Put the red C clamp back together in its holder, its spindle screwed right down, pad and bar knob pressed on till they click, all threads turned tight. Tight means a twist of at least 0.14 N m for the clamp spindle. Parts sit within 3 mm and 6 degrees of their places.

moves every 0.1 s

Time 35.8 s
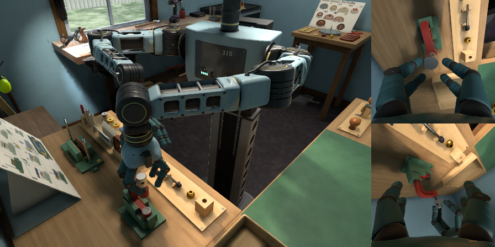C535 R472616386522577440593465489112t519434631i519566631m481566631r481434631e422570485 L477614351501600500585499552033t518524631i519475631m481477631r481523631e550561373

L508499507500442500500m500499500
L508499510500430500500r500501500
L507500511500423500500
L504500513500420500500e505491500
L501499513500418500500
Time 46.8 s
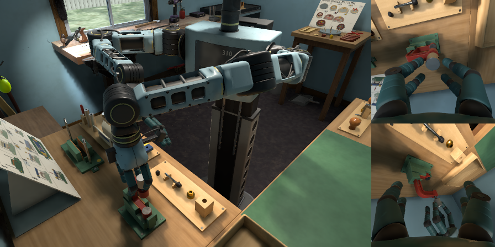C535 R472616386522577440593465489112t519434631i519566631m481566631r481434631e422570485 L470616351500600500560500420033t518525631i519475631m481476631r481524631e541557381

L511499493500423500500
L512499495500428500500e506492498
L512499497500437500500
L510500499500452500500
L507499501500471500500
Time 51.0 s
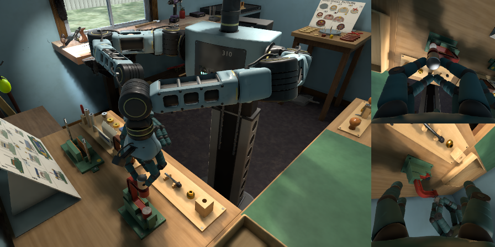C535 R472616386522577440593465489112t519434631i519566631m481566631r481434631e422570485 L476616358500600500418500557020t519518631i519482631m481494627r481508628e552557373

L510500491500577500500i500515495m500503499r500497499
L507500489500577500500e501505498
L505500488500577500500
L502500488500577500500
L500500489500577500500
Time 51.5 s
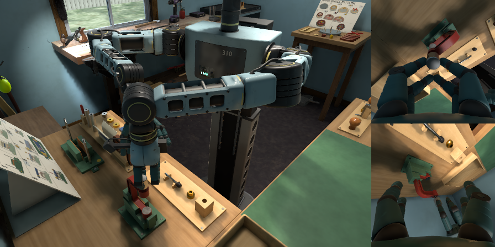C535 R472616386522577440593465489112t519434631i519566631m481566631r481434631e422570485 L478616354500600500506500600020t519518631i519482631m481494627r481508628e554559372

L498500489500577500500
L496500491500572500500
L496500493499563500500
L496500495499548500500i500514495m500502499r500498499
hold
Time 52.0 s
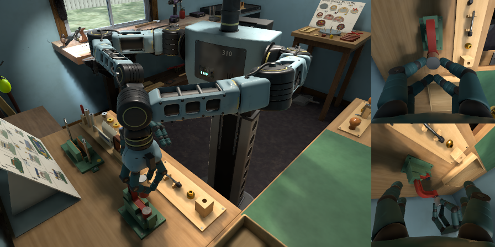C535 R472616386522577440593465489112t519434631i519566631m481566631r481434631e422570485 L477616351500600500579500562020t519518631i519482631m481494627r481508628e550562373

L500500499500514500500
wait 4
Lt500496499i500507498m500501500r500499500
Lt500501500i500501500m500499500r500499500
Lt500502500i500498500m500498500r500502500
Lt500504500i500496500m500496500r500504500
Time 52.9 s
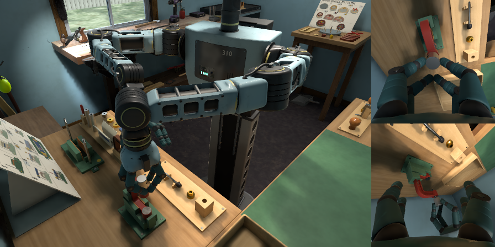C535 R472616386522577440593465489112t519434631i519566631m481566631r481434631e422570485 L476617350500600500588500547023t519519631i519480632m481493628r481508628e549562374

Lt500507500i500494499m500488501r500511501
Lt500504500m500486502r500512502
Li500498499m500488502r500511502
Lm500492502r500507502
L503499502500493500500i500501500r500505501
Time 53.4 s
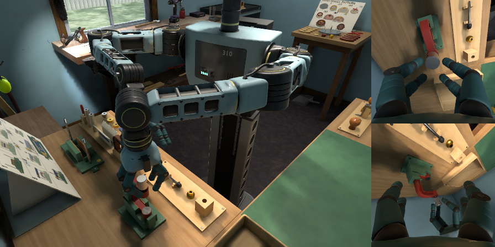C535 R472616386522577440593465489112t519434631i519566631m481566631r481434631e422570485 L476617350500600500588500547033t519524631i519475631m481479630r481521630e549562374

L505499503500480500500m500497501r500503501
L507499505500463501500
L508499507500446501500
L508499509500434500500e508493497
L507499511500427500500
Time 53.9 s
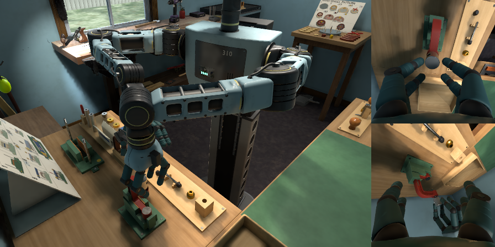C535 R472616386522577440593465489112t519434631i519566631m481566631r481434631e422570485 L478617351500600500564500577033t519524631i519476631m481476631r481524631e552561372

L504499513500424500500
L502500514500423500500
L500499513500423500500
L498499512500423500500
L496500511500424500500
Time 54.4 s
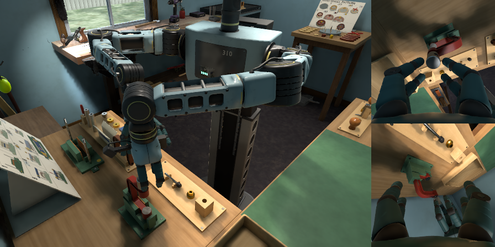C535 R472616386522577440593465489112t519434631i519566631m481566631r481434631e422570485 L478616356500600500459500591033t519524631i519476631m481476631r481524631e553558372

L493500510500424500500
L491500508500423500500e488495509
L490499506500423501500
L489499504500423501500
L490499501500423500500
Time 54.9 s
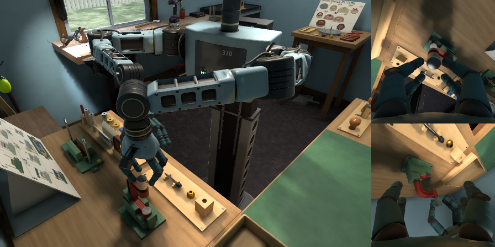C535 R472616386522577440593465489112t519434631i519566631m481566631r481434631e422570485 L474617359500600500401500513033t519524631i519476631m481476631r481524631e550556375

L490499498500423500500
L490499496500423500500
L491499494499424500500
L493500492499424500500
L495500491499424500500
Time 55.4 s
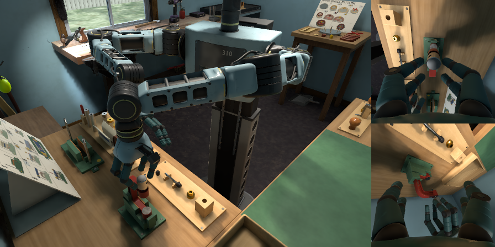C535 R472616386522577440593465489112t519434631i519566631m481566631r481434631e422570485 L470617357500600500437500422033t519524631i519476631m481476631r481524631e544557379

L498500490500423500500
L500499489500423500500
L503499488500423500500
L505499489499423500500
L507499490499424500500e499497503
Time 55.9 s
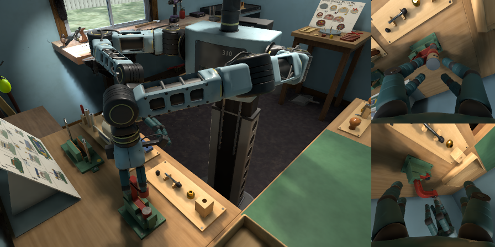C535 R472616386522577440593465489112t519434631i519566631m481566631r481434631e422570485 L469617353500600500524500403033t519524631i519476631m481476631r481524631e541558381

L509499491499424501500
L511499493500423501500
L512499495500428501500
L512499497500437500500
L510499499500453500500
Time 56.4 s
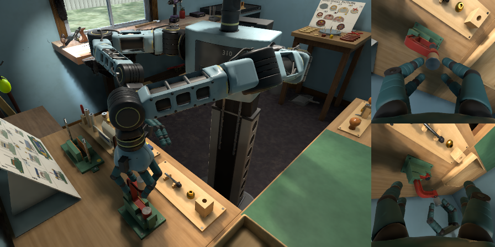C535 R472616386522577440593465489112t519434631i519566631m481566631r481434631e422570485 L473617350500600500597500476033t519524631i519476631m481476631r481524631e544555380

L507499500500471500500
hold
hold
hold
hold
